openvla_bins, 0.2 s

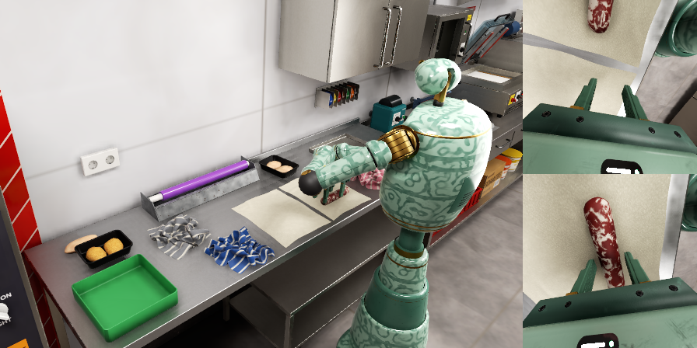R 356 84 2074, -3 88 48, 68 37 -64, 51. L 259 105 1919, -2 88 48, 67 37 -64, 46. Base. Camera 1105, 3 -88 -48

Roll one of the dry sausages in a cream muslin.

129 115 122 128 128 128 120 137 129 134 128 128 128 98 128 128 128
